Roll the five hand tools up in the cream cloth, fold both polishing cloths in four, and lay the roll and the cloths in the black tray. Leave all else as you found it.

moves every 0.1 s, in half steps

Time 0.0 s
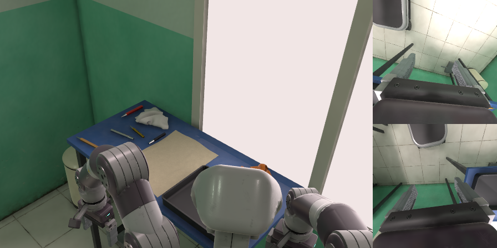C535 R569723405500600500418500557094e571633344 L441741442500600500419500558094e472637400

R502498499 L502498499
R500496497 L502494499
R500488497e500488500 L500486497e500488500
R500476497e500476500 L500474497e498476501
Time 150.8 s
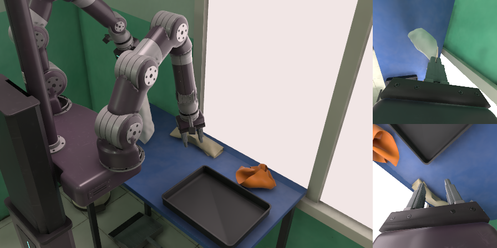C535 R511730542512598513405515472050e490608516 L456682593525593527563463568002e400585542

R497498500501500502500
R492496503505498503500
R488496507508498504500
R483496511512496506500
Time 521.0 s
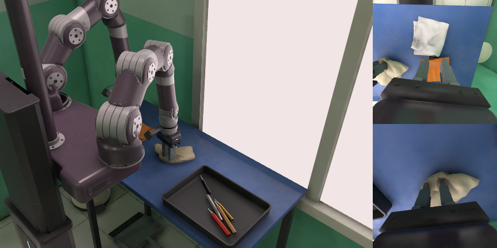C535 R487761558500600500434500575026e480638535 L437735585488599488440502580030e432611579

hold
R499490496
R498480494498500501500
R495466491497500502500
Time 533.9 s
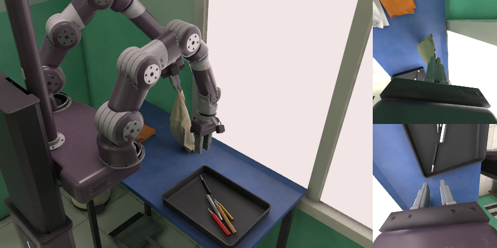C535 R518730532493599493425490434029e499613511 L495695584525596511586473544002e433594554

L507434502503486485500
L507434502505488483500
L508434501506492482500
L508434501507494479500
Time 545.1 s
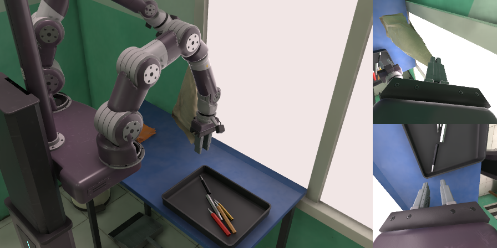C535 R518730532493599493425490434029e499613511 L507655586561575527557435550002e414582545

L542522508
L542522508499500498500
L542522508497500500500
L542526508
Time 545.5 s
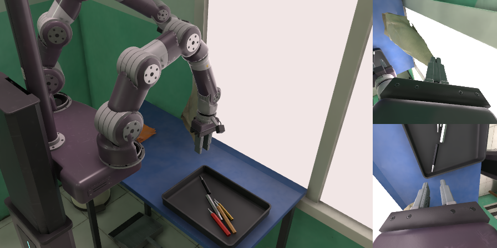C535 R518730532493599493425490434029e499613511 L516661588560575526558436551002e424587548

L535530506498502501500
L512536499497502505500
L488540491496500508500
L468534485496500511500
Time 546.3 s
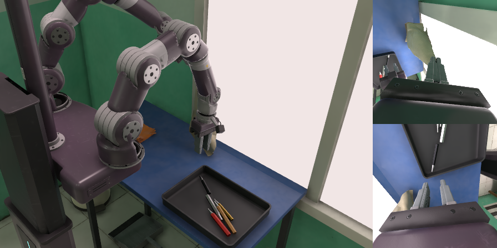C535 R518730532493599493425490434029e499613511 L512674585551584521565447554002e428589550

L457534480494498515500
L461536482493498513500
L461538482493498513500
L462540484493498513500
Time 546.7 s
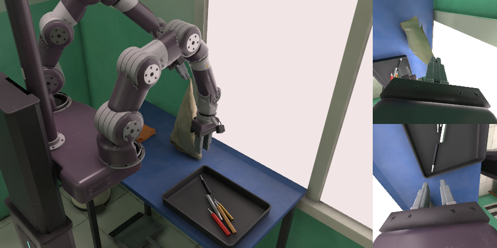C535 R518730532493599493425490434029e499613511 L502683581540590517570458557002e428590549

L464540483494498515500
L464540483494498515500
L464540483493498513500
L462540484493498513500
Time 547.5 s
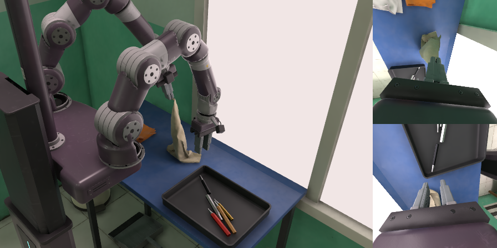C535 R518730532493599493425490434029e499613511 L487702574520598508576479562002e432594551

L464540483494498512500
L464540483494498512500
L465540484494498512500
L465540484494498512500
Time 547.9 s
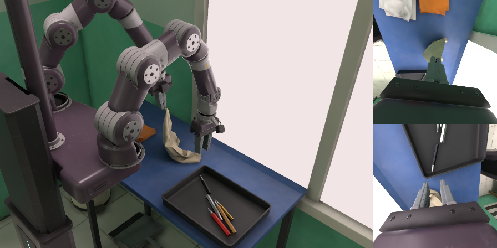C535 R518730532493599493425490434029e499613511 L479711570510599504576489564002e436597552

L465540484496498511500
L466540483496496508500
L466542483496496508500
L468540485496498508500
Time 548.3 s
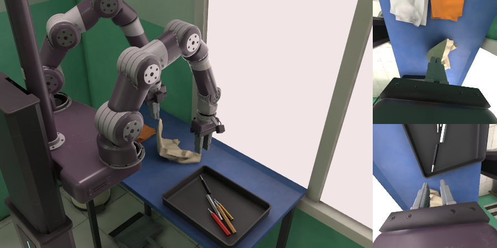C535 R518730532493599493425490434029e499613511 L472720567503600501575497566002e439602554

L468540485497498510500
L468540485497498510500
Re500502500 L468540485496498508500e526526510
L466542483495498509500
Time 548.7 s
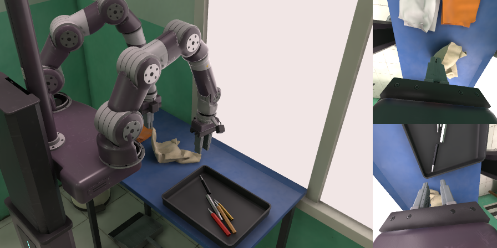C535 R518730532493599493425490434029e499613511 L466729564496600499574504567002e444607555

L466542483496498508500
L468540485496498508500
L468538485496498508500
L468540485497496510500
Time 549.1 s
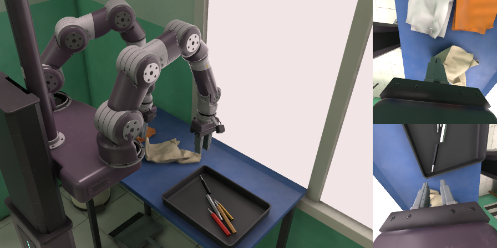C535 R518730532493599493425490434029e499613511 L459739561489599495573511568002e449614557

L466542483497496510500
L466540483496498508500
L468540485496498508500
L468540485497496510500
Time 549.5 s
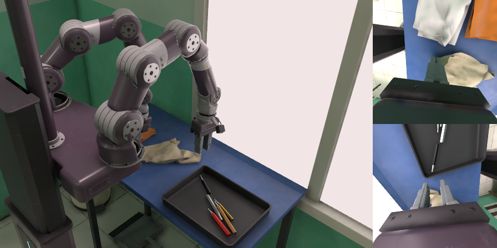C535 R518730532493599493425490434029e499613511 L453747558483598493570517569002e453623558

L469540483497494510500
L469538483499494508500
L470536485499496508500
L479526489
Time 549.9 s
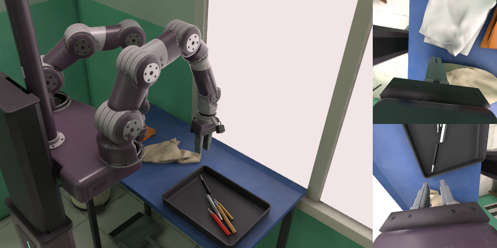C535 R518730532493599493425490434029e499613511 L446756554476597491566523571002e456632558

L485516494500498503500
L492506496
hold
hold
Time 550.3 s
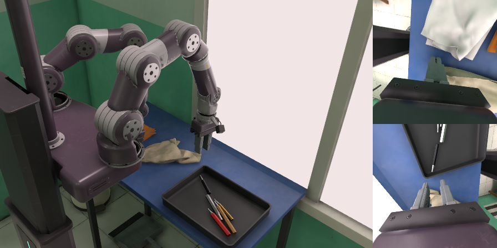C535 R518730532493599493425490434029e499613511 L444759553474596491565524572002e457634558

hold
L497498500496500498500
L498496501492500493500
L498496504487500487500
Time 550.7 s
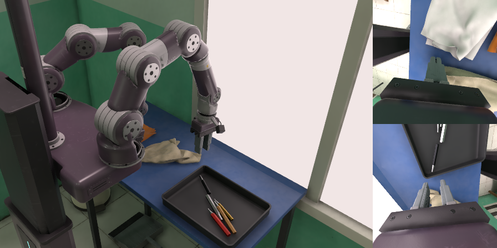C535 R518730532493599493425490434029e499613511 L444759553478597487566525571002e456634560

L498494504484500482500
L497492502481500479500
L497492502480500478500
L498492504479500476500e442504533
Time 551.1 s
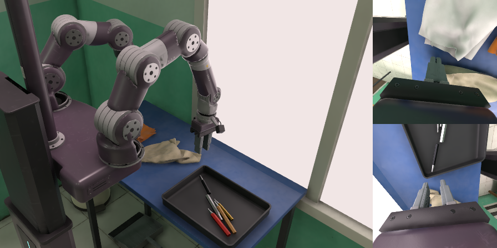C535 R518730532493599493425490434029e499613511 L444758554493596473569524568002e443633566

Re500502500 L500492503477500477500e447506533
Re502500503 L500490503478500479500e449510529
Re504500505 L498490504480500478500e455510530
L497490502480498478500
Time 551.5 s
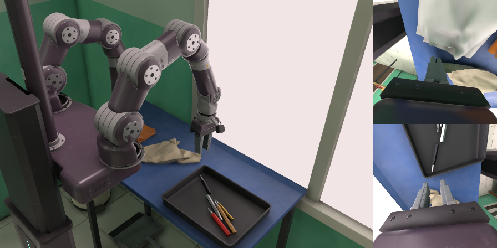C535 R518730532493599493425490434029e499613511 L444756555509590458573523564002e432635572

L500490503480498478500
L500490503480500478500
L497490502481500479500
L497492502486500485500
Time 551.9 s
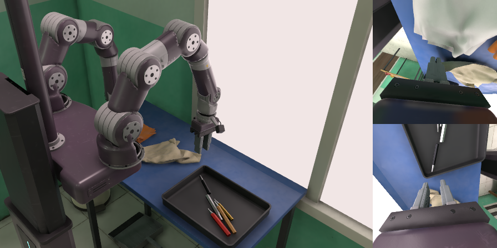C535 R518730532493599493425490434029e499613511 L444754556523581446576520562002e424639579

L497496500491500492500
hold
hold
R495500507502498499500 L499498498500500500500
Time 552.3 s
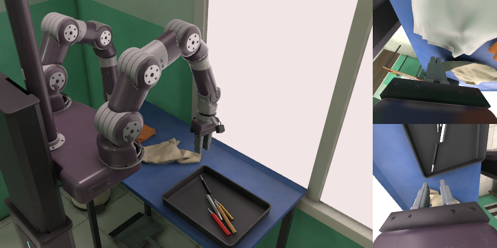C535 R518730532493599493426490434029e499613511 L444754556525579443577520561002e423640581

R491502517
R483504534500498497500
R479506547500498497497
R476506557503498498500
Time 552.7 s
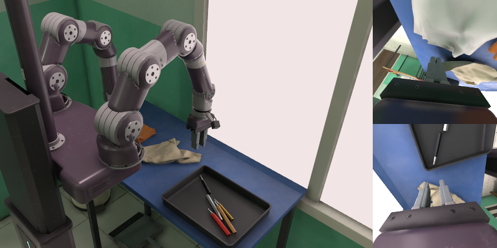C535 R515732541495600493427492433026e496615516 L444754556525578443577520561002e423640581

R473506559504496499500
R473508559504496499500
R472508558503498498496
R470510556503498498500
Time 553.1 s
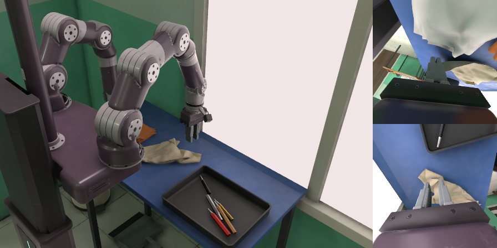C535 R509734554497600495428494431022e492618523 L444754556525578443577520561002e423640581

R468512553504498499500
R463516550
R461518548
R460520546502498499500
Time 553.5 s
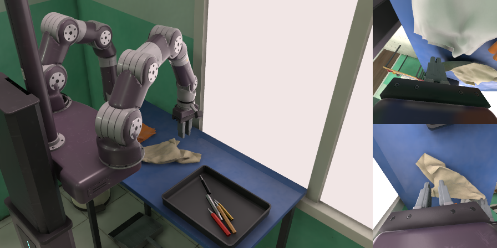C535 R501737565497600496429495430022e486624529 L444754556525578443577520561002e423640581

R459520545
R459520545
R460520546503500500500
R459520545
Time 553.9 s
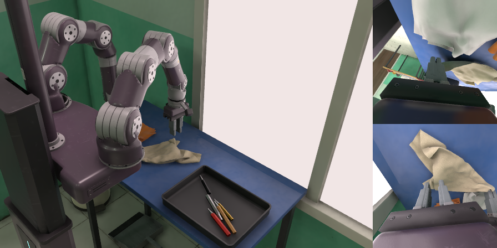C535 R493742574497600496429495430022e481630535 L444754556525578443577520561002e423640581

R459520545504498499500
R462524542
R464532538
R471540531
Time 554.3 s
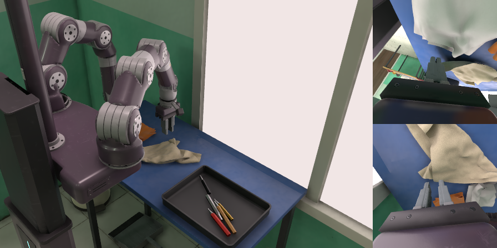C535 R484749585498600497430496429022e475639541 L444754556525578443577520561002e423640581

R478546520
R486536511
R494524505
R498510501
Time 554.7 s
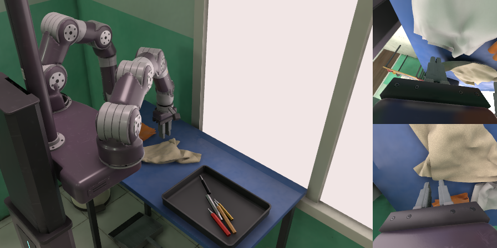C535 R481756588498600497430496429022e473647543 L444754556525578443577520561002e423640581

R499502498
hold
hold
R500500497
R500504497
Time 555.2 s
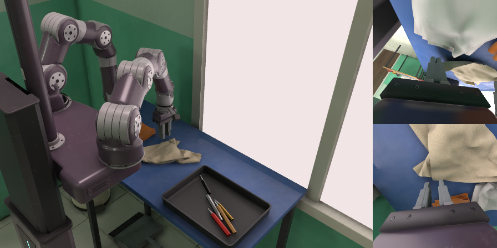C535 R481756588498600498430497429022e473648543 L444754556525578443577520561002e423640581

R500510497
R499514496
R499516496
R499516498
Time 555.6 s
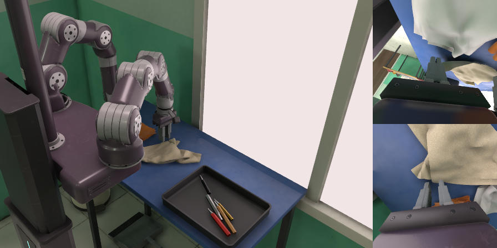C535 R481760587498600497430497429022e473651543 L444754556525578443577520561002e423640581

R499512498500502500500
R500506497
hold
hold
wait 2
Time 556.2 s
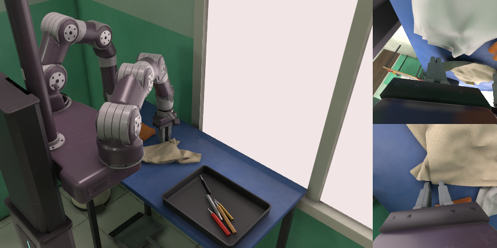C535 R481762587498600497429496430022e473653544 L444754556525578443577520561002e423640581

R499502498
R499504498
R500504497
R500502497
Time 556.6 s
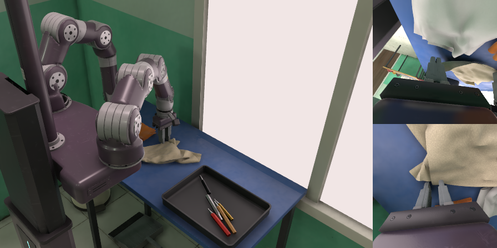C535 R481762588498600497429496430022e473654544 L444754556525578443577520561002e423640581

R500502497
R499502496500500500496
R498504494
R496502495500500500496
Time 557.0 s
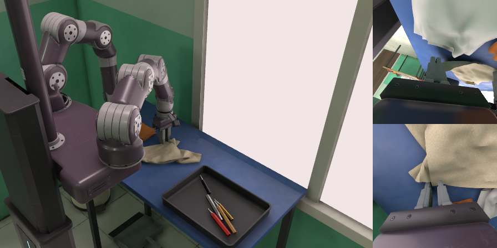C535 R480764587498600497429496430018e473654544 L444754556525578443577520561002e423640581

R496502495
R498502494500500500496
R498502494
R498504494500500500497
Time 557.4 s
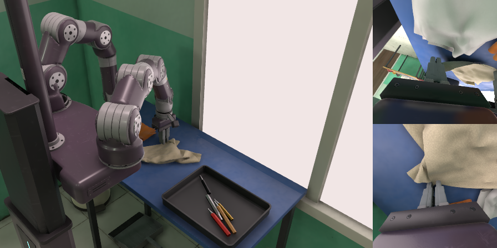C535 R480764587498600497429496430010e473654544 L444754556525578443577520561002e423640581

R497502492
R497502492
R497504492
R497504492500500500495 L500498497
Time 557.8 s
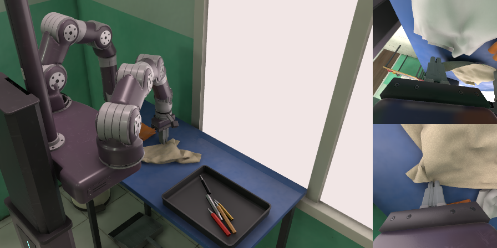C535 R479764586498600497429497430003e472654544 L444754556525578443577520561002e423640581

R497502492
R497502492
R498504494
hold
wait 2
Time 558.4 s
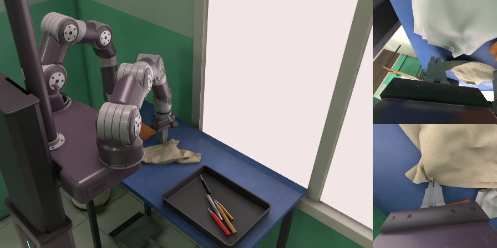C535 R479764586498600497429497430002e472653544 L444754556525578443577520561002e423640581

R499498493
R499492493
R502478493
R501466492
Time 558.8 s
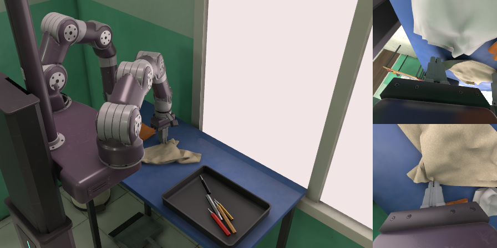C535 R479761585498600497429497430002e472651543 L444754556525578443577520561002e423640581

R501462489
R503462488501498502500
R505462483
R505464481
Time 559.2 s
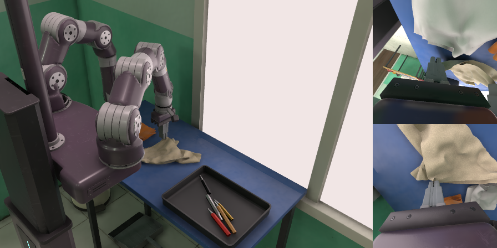C535 R480753582497600499430497429002e473642541 L444754556525578443577520561002e423640581

R506466478
R509468475
R510470474
R509470473
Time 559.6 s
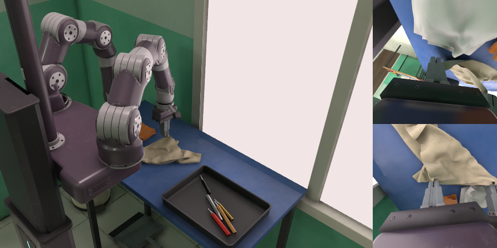C535 R482746577497600498430497429002e474634538 L444754556525578443577520561002e423640581

R507470474
R507472477
R506480482
R506486488
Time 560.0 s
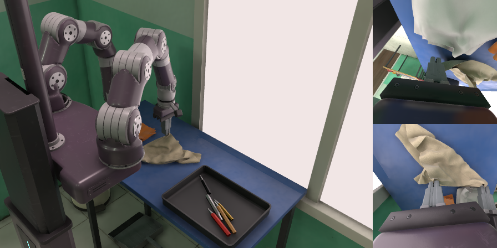C535 R483742573497600498430497429002e475628535 L444754556525578443577520561002e423640581

hold
hold
hold
hold
R502492493 L503492500503500500500
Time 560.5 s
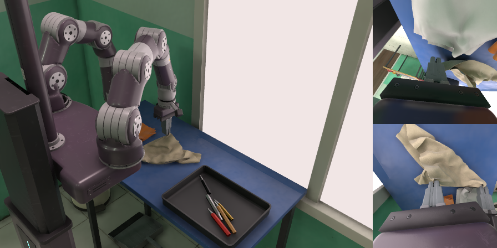C535 R483741573497600498430497429002e475627535 L444754556525578443577520561002e423640581

R507486489 L507484505504498502500
R515478483500498500500 L514470512508498504500
R522468480502496499500 L521458517514498505500
R526464477503496498500 L523452520516498508500
